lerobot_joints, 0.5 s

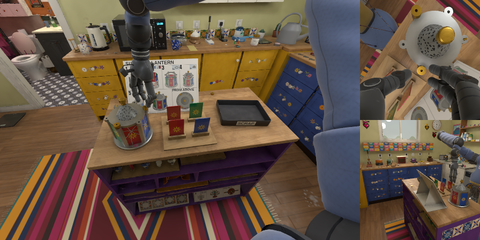R joints 124 21 -107 110 -68 29 150, 665 42 201, -2 11 -99, 85 53 4, 35, tips 0 -29 176, 15 28 178, -15 28 178. Torso joints 574. Camera 138 -19 555, 72 -13 -68, -18 -98 0
{"j1.pos": 124.0, "j2.pos": 20.7, "j3.pos": -107.3, "j4.pos": 110.2, "j5.pos": -67.9, "j6.pos": 29.0, "j7.pos": 149.6, "grip.pos": 23, "thumb_x.pos": 0.0, "thumb_y.pos": -29.3, "thumb_z.pos": 176.4, "index_x.pos": 15.2, "index_y.pos": 28.0, "index_z.pos": 178.0, "middle_x.pos": -15.2, "middle_y.pos": 28.0, "middle_z.pos": 177.9, "t1.pos": 574.1}

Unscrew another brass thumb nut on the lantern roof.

{"j1.pos": 123.0, "j2.pos": 21.0, "j3.pos": -106.9, "j4.pos": 110.3, "j5.pos": -68.0, "j6.pos": 28.2, "j7.pos": 153.6, "grip.pos": 17, "thumb_x.pos": 0.0, "thumb_y.pos": -24.3, "thumb_z.pos": 175.4, "index_x.pos": 15.2, "index_y.pos": 23.9, "index_z.pos": 177.5, "middle_x.pos": -15.2, "middle_y.pos": 24.0, "middle_z.pos": 177.4, "t1.pos": 574.1}
